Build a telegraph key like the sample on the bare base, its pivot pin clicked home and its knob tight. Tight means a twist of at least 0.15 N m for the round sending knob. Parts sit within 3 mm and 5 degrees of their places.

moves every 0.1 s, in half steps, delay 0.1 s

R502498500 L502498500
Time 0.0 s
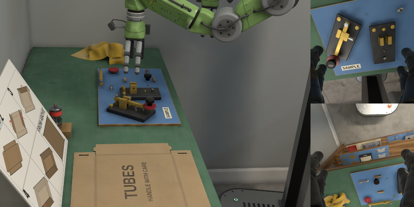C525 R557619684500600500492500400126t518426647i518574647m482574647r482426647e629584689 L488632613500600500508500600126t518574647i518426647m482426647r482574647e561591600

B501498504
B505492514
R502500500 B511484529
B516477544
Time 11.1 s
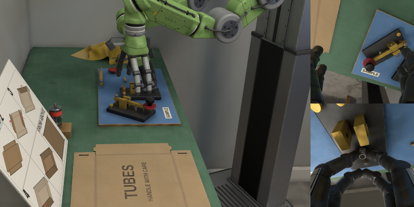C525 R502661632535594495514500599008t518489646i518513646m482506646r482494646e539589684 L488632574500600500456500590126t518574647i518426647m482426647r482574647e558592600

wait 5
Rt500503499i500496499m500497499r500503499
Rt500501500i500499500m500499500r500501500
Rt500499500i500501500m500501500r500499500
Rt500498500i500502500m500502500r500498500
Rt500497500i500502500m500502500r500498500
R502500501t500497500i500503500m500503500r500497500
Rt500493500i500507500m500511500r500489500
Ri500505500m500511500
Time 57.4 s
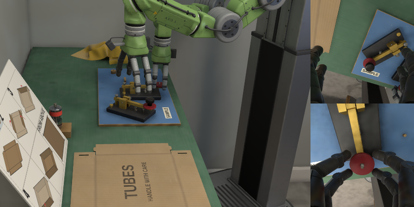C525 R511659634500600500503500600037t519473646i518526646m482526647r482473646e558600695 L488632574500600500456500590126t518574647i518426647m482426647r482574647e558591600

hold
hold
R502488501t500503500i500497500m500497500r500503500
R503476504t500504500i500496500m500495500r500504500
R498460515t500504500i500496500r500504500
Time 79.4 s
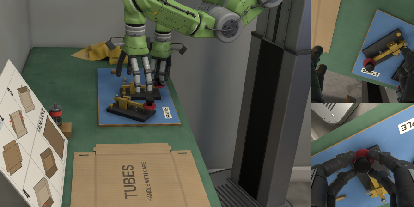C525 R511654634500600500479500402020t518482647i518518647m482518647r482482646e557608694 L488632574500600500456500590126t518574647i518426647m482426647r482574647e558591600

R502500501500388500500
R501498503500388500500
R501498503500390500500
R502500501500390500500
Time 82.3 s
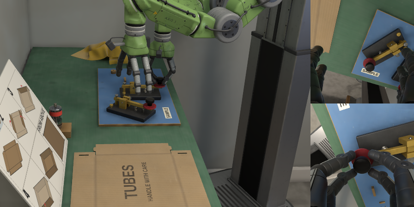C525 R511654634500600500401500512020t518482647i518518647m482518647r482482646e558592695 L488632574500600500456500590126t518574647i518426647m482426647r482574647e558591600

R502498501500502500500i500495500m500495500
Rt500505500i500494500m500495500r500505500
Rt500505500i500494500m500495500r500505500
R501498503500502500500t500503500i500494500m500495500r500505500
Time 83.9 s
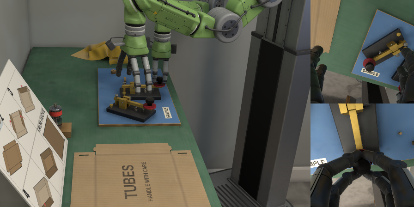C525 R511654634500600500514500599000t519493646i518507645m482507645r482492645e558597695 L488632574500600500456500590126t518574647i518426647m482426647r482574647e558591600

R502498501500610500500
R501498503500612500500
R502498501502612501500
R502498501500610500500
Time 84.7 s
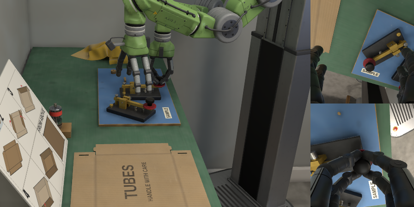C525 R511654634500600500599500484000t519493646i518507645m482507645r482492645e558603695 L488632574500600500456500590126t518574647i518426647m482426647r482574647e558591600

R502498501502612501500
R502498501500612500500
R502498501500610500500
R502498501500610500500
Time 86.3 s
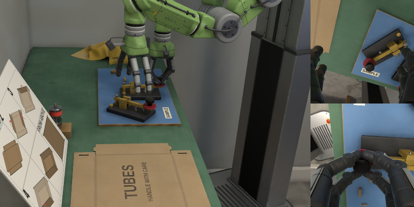C525 R511654634500600500402500481000t519493646i518507645m482507645r482492645e557610693 L488632574500600500456500590126t518574647i518426647m482426647r482574647e558591600

Rr500509496
Rt499502498i500495497m500495497r500505497
R503498502t499495500i500503500m500504500r500497500
Rt499491501i500510501m500509501r500492501
Rt499490501i500511501m500510501r500491501
Rt500492501i500510501m500510502r500491501
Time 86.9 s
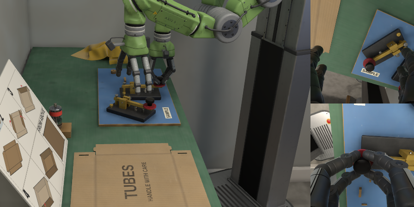C525 R511654634501600500402501481006t519488646i518510646m482510645r482489646e557610693 L488632574500600500456500590126t518574647i518426647m482426647r482574647e558591600

Rt500497500m500505500r500496500
Ri500501500m500501500r500499500
R500500500499492502500t500501500i500499500m500499500
R502500501499454502500
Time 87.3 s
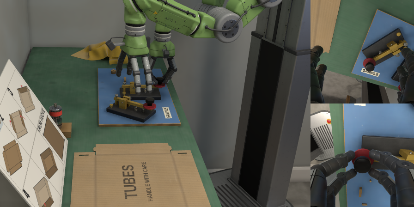C525 R511654634500600500402501481022t518481646i518519647m482519646r482482646e557610693 L488632574500600500456500590126t518574647i518426647m482426647r482574647e558591600

R502498501500414500500
R501498503500392500500
R501498503500386500500
R502500501500386500500
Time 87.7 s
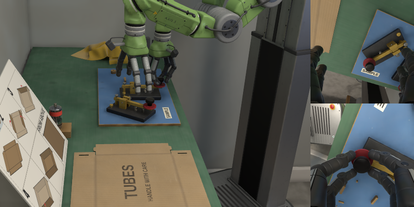C525 R511654634500600500424500436020t518482646i518518647m482518647r482482646e557609694 L488632574500600500456500590126t518574647i518426647m482426647r482574647e558591600

R502500501500386500500e500484500 Le498500499
R502500501500386500500
R502498501500386500500
R502498501500388500500
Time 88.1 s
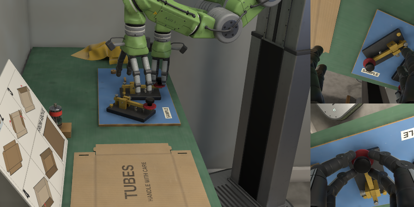C525 R511654634500600500495500400020t518482646i518518647m482518647r482482646e557606694 L488632574500600500456500590126t518574647i518426647m482426647r482574647e557591600

R502498501500386500500
R502498501500386500500
R502500501500386500500
R502500501500386500500
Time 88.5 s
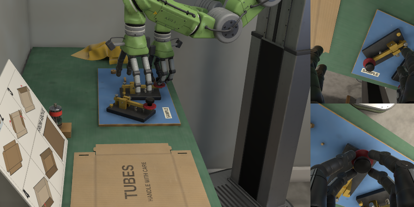C525 R511654634500600500569500428020t518482646i518518647m482518647r482482646e557604694 L488632574500600500456500590126t518574647i518426647m482426647r482574647e557592600

R503500504500394500500
R501498503499432502500
R502498501499474502500
R502498501
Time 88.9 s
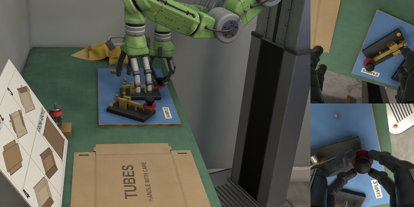C525 R511654634500600500599500489020t518482646i518518647m482518647r482482646e558603695 L488632574500600500456500590126t518574647i518426647m482426647r482574647e557591600

hold
Rt500502500i500497500m500497500r500502500
Rt500504500i500495500m500495500r500504500
Rt500504500i500495500m500495500r500504500
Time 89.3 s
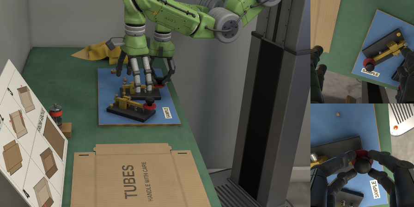C525 R511654634500600500600500491018t518483646i518517647m482517647r482483646e558603695 L488632574500600500456500590126t518574647i518426647m482426647r482574647e557592600

R502498501500502500500t500504500i500494500m500495500r500505500
Rt500504500i500494500m500495500r500505500
Rt500504500i500494500m500494500r500505500
Rt500505500i500499499m500500499r500505500
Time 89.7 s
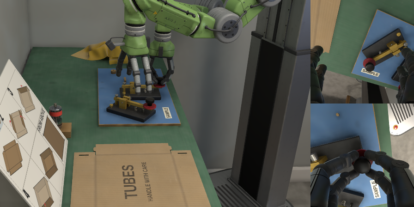C525 R511654634500600500599500490007t518488647i518511647m482512647r482488647e558603695 L488632574500600500456500590126t518574647i518426647m482426647r482574647e557592600

R502500501500502500500t500502499i500495498m500495498r500503499
Rt500506497i500489495m500489495r500509496
R502500501500502500500t500509495i500483492m500482492r500515492
R502498501500508500500t500510495i500483492m500482492r500515492
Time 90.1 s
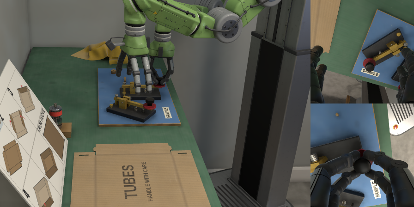C525 R511654634500600500599500489003t519490646i518509646m482510646r482490646e558603695 L488632574500600500456500590126t518574647i518426647m482426647r482574647e557591600

R502498501500538500500m500485493
R502498501500572500500i500485493r500515493
R501498503500598500500
R502498501500608500500
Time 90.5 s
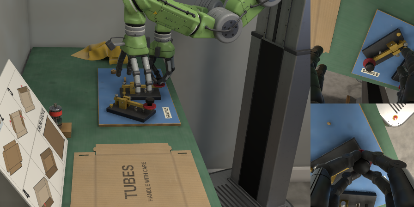C525 R511654634500600500589500455000t519492645i518506645m482507645r482491645e558604694 L488632574500600500456500590126t518574647i518426647m482426647r482574647e557592600

R502498501500610500500
R502498501500612500500
R502498501500610500500
R502498501500606500500
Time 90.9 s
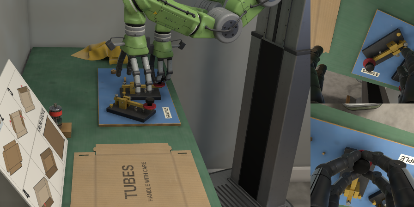C525 R511654634500600500531500405000t519492645i518506645m482507645r482491645e557606694 L488632574500600500456500590126t518574647i518426647m482426647r482574647e557592600

R502498501500602500500
R501498503500596500500
R501498503500588500500
R503498504500580500500
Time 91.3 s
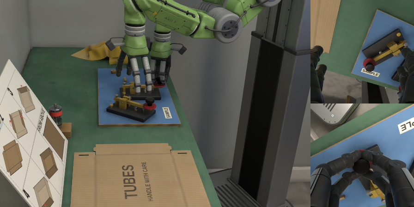C525 R511654634500600500461500408000t519492645i518506645m482507645r482492645e557607694 L488632573500600500456500590126t518574647i518426647m482426647r482574647e557592600

R502498501500572500500
R502498501500566500500
R503498504502558501500
R503498504500552500500
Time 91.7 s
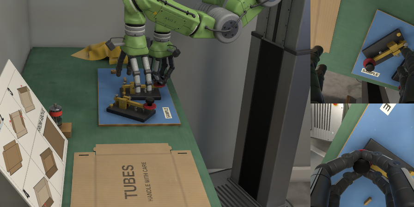C525 R511654634501600500422500438000t519492645i518505645m482507645r482493645e557609694 L488632573500600500456500590126t518574647i518426647m482426647r482574647e557592600

R503498502500544500500
R503498502500536500500
R503500504500522500500
hold
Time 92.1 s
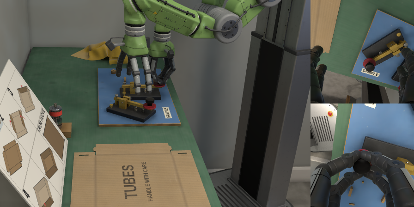C525 R511654634501600500407500462000t519492645i518503645m482508645r482495644e557609693 L488632573500600500456500590126t518574647i518426647m482426647r482574647e557592600

R503498504
Rt499509496m500485493
hold
Rt499503498i500496497m500492496r500504497
Rt499494501i500509501m500505500r500492501
Rt499487501i500518502m500513501r500484502
Rt499486502i500520503m500515502r500482503
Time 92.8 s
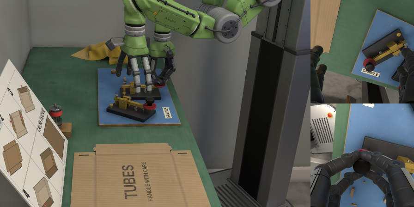C525 R511654634501600500407500464000t519491645i518504644m482509645r482495644e557609694 L488632573500600500456500590126t518574647i518426647m482426647r482574647e557592600

Rt500489501i500522503m500514501r500480503
Rt500497500m500506500
Ri500503500m500501500r500497500
Ri500498500r500502500
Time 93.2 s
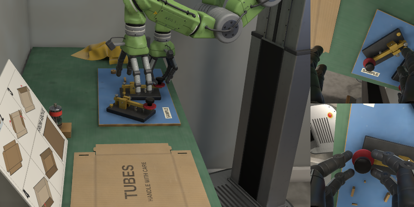C525 R511654634501600500407500464032t518477647i518525647m482523646r482476647e557609694 L488632574500600500456500590126t518574647i518426647m482426647r482574647e557592600

Ri500496500
hold
hold
R502488501t500497500i500503500m500503500r500497500
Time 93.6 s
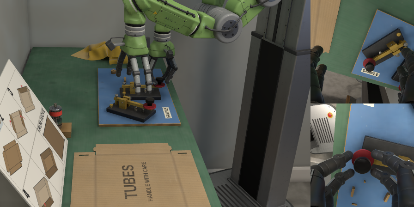C525 R511654634501600500407501464029t518478646i518523647m482522647r482478647e557609694 L488632574500600500456500590126t518574647i518426647m482426647r482574647e557592600

R502476501t500491500i500509500m500509500r500491500
R502458501500496500500t500490500i500511500m500510500r500489500
R502446501500486500500i500508500m500508500
R502446501500464500500
